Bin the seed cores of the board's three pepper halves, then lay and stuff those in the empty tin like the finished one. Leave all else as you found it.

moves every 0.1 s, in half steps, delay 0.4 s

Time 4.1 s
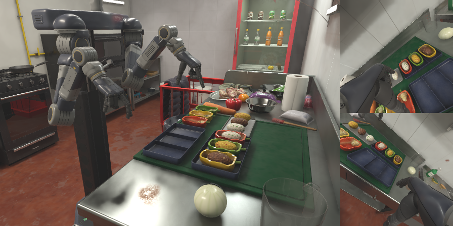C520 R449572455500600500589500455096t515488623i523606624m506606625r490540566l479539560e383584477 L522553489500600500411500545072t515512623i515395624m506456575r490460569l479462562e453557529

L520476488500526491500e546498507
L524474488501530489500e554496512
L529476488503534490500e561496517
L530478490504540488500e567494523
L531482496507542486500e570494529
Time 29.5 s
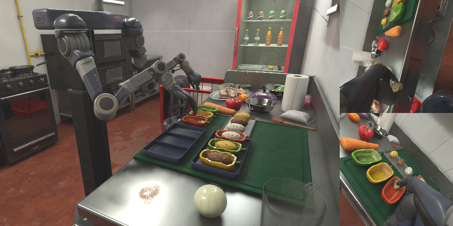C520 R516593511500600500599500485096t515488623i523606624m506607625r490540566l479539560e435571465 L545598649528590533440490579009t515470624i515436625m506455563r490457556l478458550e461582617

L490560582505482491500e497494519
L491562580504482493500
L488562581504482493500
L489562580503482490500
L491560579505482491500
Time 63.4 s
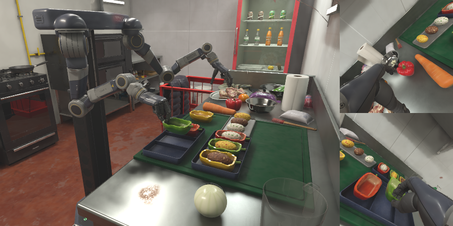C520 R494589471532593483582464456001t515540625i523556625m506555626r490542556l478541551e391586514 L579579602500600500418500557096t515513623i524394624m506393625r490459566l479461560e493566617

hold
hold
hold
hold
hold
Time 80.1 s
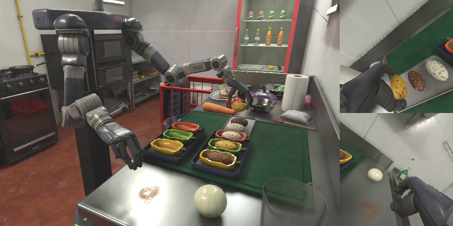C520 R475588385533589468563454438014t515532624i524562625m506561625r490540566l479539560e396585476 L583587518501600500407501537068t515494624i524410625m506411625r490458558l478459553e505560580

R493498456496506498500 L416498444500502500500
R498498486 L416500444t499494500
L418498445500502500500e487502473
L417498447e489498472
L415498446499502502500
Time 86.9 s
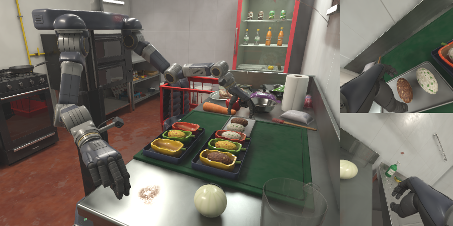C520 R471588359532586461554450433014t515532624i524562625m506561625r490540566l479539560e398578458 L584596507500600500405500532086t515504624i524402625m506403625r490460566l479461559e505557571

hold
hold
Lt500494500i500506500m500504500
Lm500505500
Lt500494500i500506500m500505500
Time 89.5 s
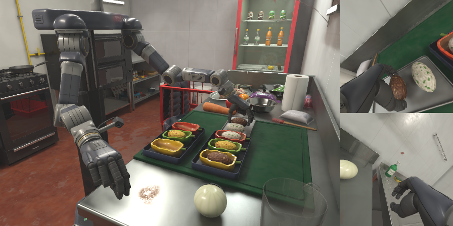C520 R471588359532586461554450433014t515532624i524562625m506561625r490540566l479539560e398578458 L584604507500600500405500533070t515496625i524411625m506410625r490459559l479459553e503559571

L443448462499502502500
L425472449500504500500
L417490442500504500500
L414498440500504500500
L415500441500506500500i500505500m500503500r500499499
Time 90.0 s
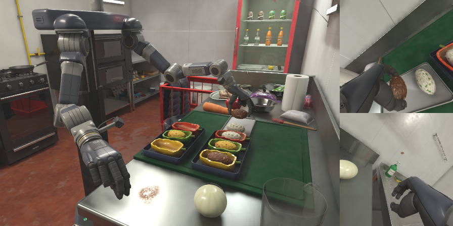C520 R471588359532586461554450433014t515532624i524562625m506561625r490540566l479539560e398578458 L582591505501600500405501532069t515495625i524411625m506410625r490459559l479459553e505557571

L415500441
L415498441499504502500
L415498441499504502500e485496468
L415498441500504500500
L415496441500504500500
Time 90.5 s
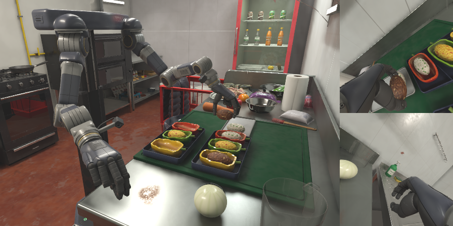C520 R471588359532586461554450433014t515532624i524562625m506561625r490540566l479539560e398578458 L559588488501600500407501536069t515495625i524411625m506410625r490458558l479459553e499561565

L415498441500504500500
L415498441500504500500
L415498441499504502500
L415498441499506502500
L415498441
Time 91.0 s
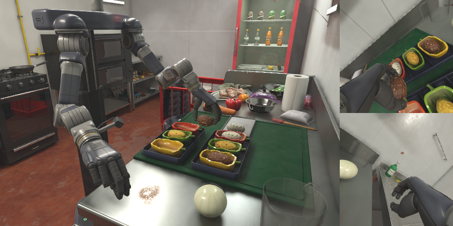C520 R471588359532586461554450433014t515532624i524562625m506561625r490540566l479539560e399578458 L536588471500600500408500540068t515495625i524412625m506411625r490458558l479459553e493561555

L415498441500504500500
L418500445500504500500
L436508458498504499500
L455516473t501494500i499504500
L479510489
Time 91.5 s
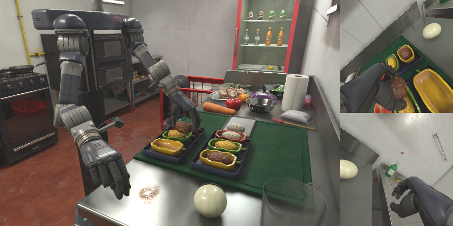C520 R471588359532586461554450433014t515532624i524562625m506561625r490540566l479539560e399578458 L512588454500600500410500543068t515495625i524412625m506411625r490458558l479459553e485557542

L494502499
L501498503
hold
L501500503
L501518503
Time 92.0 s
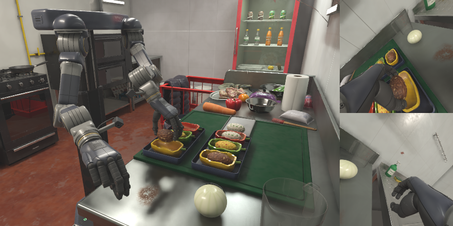C520 R471588359532586461554450433014t515532624i524562625m506561625r490540566l479539560e399578458 L497590443500600500411500546068t515494625i524412625m506411625r490458558l479459553e477553534

L501536503502498501500e499498497
L501536503
L499526502
L499520502
L498514504
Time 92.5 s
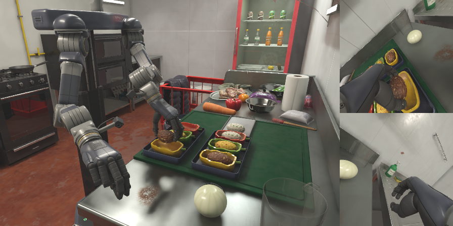C520 R471588359532586461554450433014t515532624i524562625m506561625r490540566l479539560e399578458 L497592443500600500411500546067t515494625i524412625m506411625r490458558l479459553e476553534

L498508504
Lt499495500
hold
hold
L498496504t500497500i500502500m500501500
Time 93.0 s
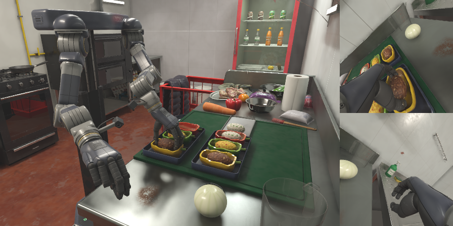C520 R471588359532586461554450433014t515532624i524562625m506561625r490540566l479539560e399578458 L497600442500600501411500545067t515494625i524412625m506411625r490458558l479459553e476554534

Lt501500500i500499500m500501500
L500492504t501502500i500498500m500498500
L501490503t501503500i500497500m500497500
L499488502t500504500i500496500m500495500
L498486504t500504500i500496500
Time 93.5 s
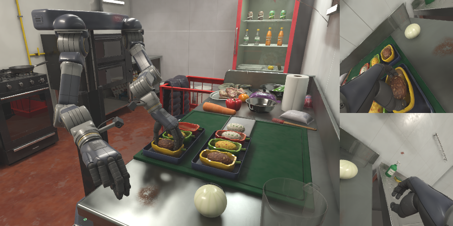C520 R471588359532586461554450433014t515532624i524562625m506561625r490540566l479539560e399578458 L497601442500600500411500545067t514494625i524412625m506411625r490458558l479459553e476554534

L498478504
L502470505i500498500r500500502l500500502
L516458513i500499500r500501504
L535452524r500501504l500500503
L559468539r500501504l500500503
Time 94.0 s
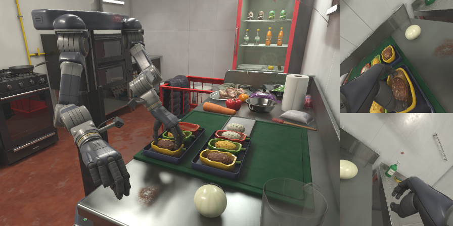C520 R471588359532586461554450433014t515532624i524562625m506561625r490540566l479539560e399578458 L497598442500600500411500545077t515499625i524407625m506407626r490458558l479459553e476554534

L579492552r500502503l500500502
L586502555r500501503l500500502
L586502555
L586500552
R496498503500502500500 L585500554r500500501l501502502
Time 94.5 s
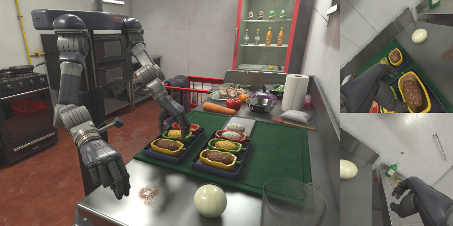C520 R471588359532586461554450433014t515532624i524562625m506561625r490540566l479539560e399578458 L505589447500600500411500545079t515500625i524405625m506406626r490459562l478459556e481554537

L586500555e534500540
L586500555l500501501
L586500555
L586500555
R499498502 L585500554
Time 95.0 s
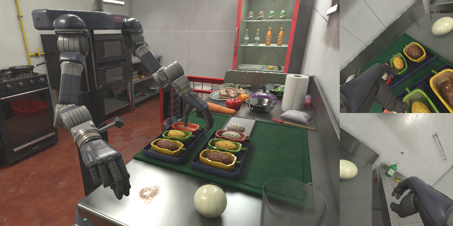C520 R471588359532586461554450432014t515532624i524562625m506561625r490540566l479539560e399578459 L530589461500600500411500545079t515500625i524405625m506406626r490460566l478460559e491558549

L585500554
L586500555l501500500
L583500553
L568500543
L549500532
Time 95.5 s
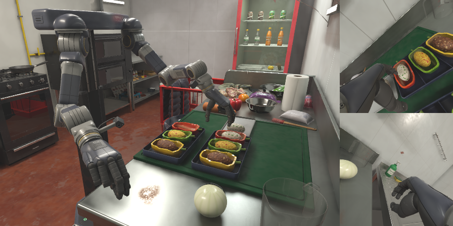C520 R471588359532586461554450432014t515532624i524562625m506561625r490540566l479539560e399578459 L554590476500600501411499545079t515500625i524405625m506406626r490460566l478461560e498557558

L525498517
L505498507
L498498504
hold
L498504504t500505500i500496500m500495500
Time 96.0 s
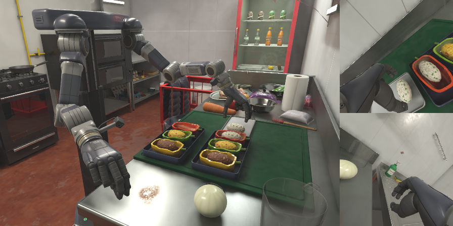C520 R471588359532586461554450432014t515532624i524562625m506561625r490540566l479539560e399578459 L575591488500600501411499545079t515500625i524405625m506406626r490460566l479461560e504552562

L498524504498498499500t500506500i500495500m500494500
L496544503
L496550503
L498544504
L498532504
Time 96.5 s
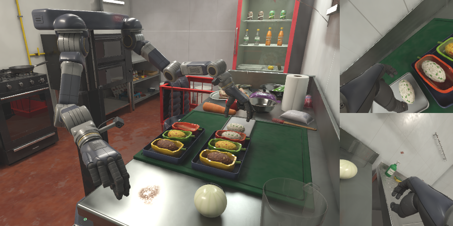C520 R471588359532586461554450432014t515532624i524562625m506561625r490540566l479539560e399578459 L576591489500600500411500545082t515502625i524404625m506405626r490460566l479461560e504552562

L498522504
L498510504
hold
hold
hold
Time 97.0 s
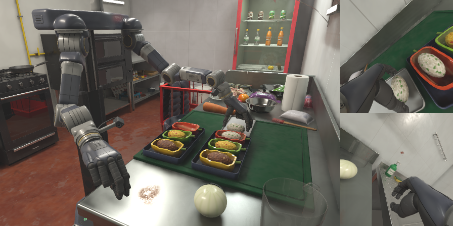C520 R471588359532586461554450432014t515532624i524562625m506561625r490540566l479539560e399578459 L576603489500600500410500544091t515506625i524400625m506400626r490460566l479461560e502555562

Lt500496500i500505500m500504500
Li500506500
Lt500496500i500505500m500504500
Lt500496500i500505500m500505500
Lt500496500i500505500
Lt500496500i500505500m500505500
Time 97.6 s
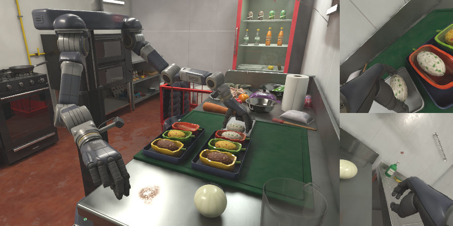C520 R471588359532586461554450432014t515532624i524562625m506561625r490540566l479539560e399578459 L576604489500600500410500544086t515504625i524404625m506402626r490460566l479461560e502556562

Lt500501500i500499500m500505500
Li500499500m500505500
Lt500499500i500502500m501500500
Lt500492501i500504501m501500500r500500499l500500499
Lt500490501i499505501m500501500r500500497l500500497
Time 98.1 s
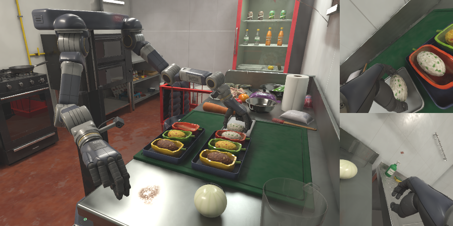C520 R471588359532586461554450432014t515532624i524562625m506561625r490540566l479539560e399578459 L576604489500600500410500544076t515500624i524409625m506409626r490460566l479461560e502556562

Lt500492500i499504500
Lm500503500r500500497l501500497
Lt500495500r500500497
Lr500500497l500500498
hold
Lt501493500i500506500m500504499r500499498l500499498
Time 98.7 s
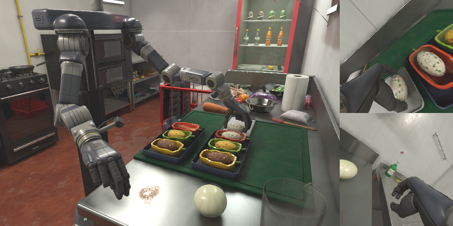C520 R471588359532586461554450432014t515532624i524562625m506561625r490540566l479539560e399578459 L576604489500600500410500544074t515499625i524410626m506410626r490460564l479461557e502556562

hold
hold
Lt500493501r499499499l500499499
hold
L498488504
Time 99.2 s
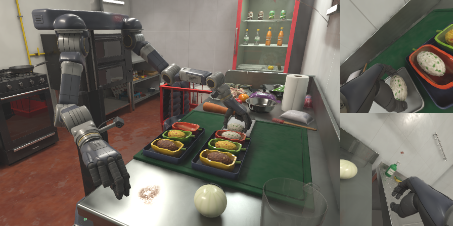C520 R471588359532586461554450432014t515532624i524562625m506561625r490540566l479539560e399578459 L576604489500600500410500544071t515498624i524411625m506412625r491460560l479460554e502556562

L498476504
L499454502
L492434503e513484505
L468432502
L438444502
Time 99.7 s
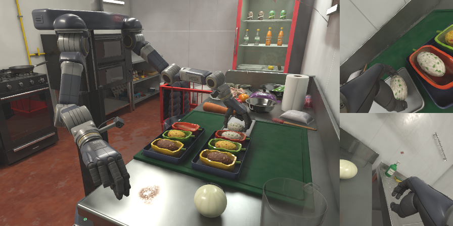C520 R471588359532586461554450432014t515532624i524562625m506561625r490540566l479539560e399578459 L576603489500600500410500544070t515497625i524412625m506413625r490459558l479459553e502556562

L413468499500498500500
L403490498
L396500497
L396500497
L396500497
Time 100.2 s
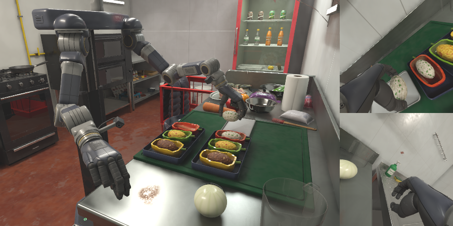C520 R471588359532586461554450432014t515532624i524562625m506561625r490540566l479539560e399578459 L566588488501600499410501544069t515496625i524412625m506413625r490459558l479459553e502557565

L396502497e474526503
L398502498m499503500r500499500e475522501
L403504498501498503500e472520497
L422512499
L447518498500500500500
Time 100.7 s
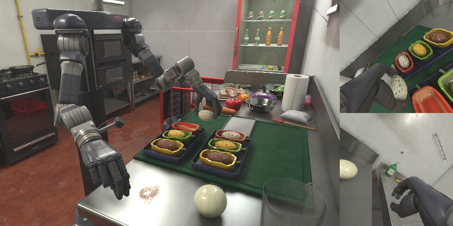C520 R471588359532586461554450432014t515532624i524562625m506561625r490540566l479539560e399578459 L538587487501600499410501543068t515496625i524412625m506413625r490459558l479459553e493568568

L473512500
hold
hold
L500518504501500503500
L498538504501502503500
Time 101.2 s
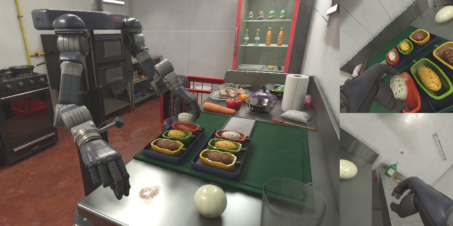C520 R471588359532586461554450432014t515532624i524562625m506561625r490540566l479539560e399578458 L517591486501600499410501543067t515496625i524413625m505414625r490458558l479459553e486574568

L497538501
L499528502
L498522504
L498516504
L499506502
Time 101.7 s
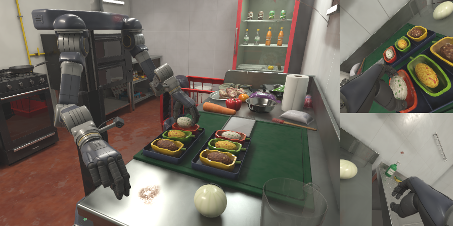C520 R471588359532586461554450432014t515532624i524562625m506561625r490540566l479539560e399578458 L517596486499600500410499543067t515496625i524413625m505414625r490458558l479459553e484575570

hold
hold
Rt500495500i500505500m500505500 Lt499496500i500503500m500501500
Rt500487500i500513500m500513500 L498496504t500499500i500501500
Rt500479500i500520500m500521500 L498492504t500501500i500499500m500499500
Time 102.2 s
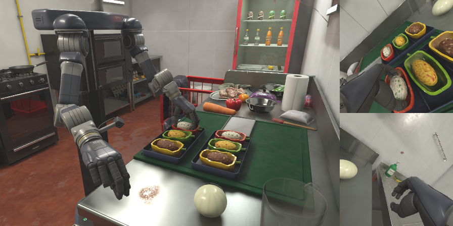C520 R471588359532586461554450432014t515532624i524562625m506561625r490540566l479539560e399578459 L517601486499600500410499543067t515496625i524413625m505414625r490458558l479459553e482577571

Rt500482500i500517500m500517500 L501490503t500502500i500498500m500498500
L499488502t500503500i500496500m500496500
L498486504t500504500i500496500m500496500
Rm500501500 L498480504i500496500m500496500
L500472504t500503500
L504456513499502497500t500501500i500498500m500497500r500500502l500500502
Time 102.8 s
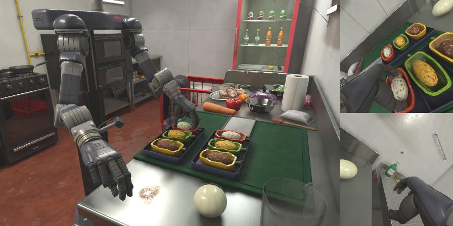C520 R471588359532586461554450432056t515511624i524582625m506582625r490540566l479539560e399578459 L517600486499600500410499543071t515498625i524411625m505413625r490458558l479459553e482576571

L512444529497506496500t500499500r500501504l500500503
L524452555496510494500r500501505l500500503
L533466580494514490500m501499500r500501504e491520563
L538472589492516489500r500501503l500500502e480524571
L536472588493516487500r500500502e470524563
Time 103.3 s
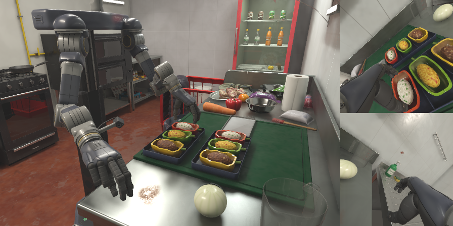C520 R471588359532586461554450432060t515509624i524584625m506584625r490540566l479539560e399578459 L518591487501600499410501545080t515502625i524406625m506407625r490458560l478459554e484575570

L537474586493516487500r500500502
L536476583492516489500r500500501l500501501
L530480569494512490500
L521484551496508494500
L511492528497504496500l501500501
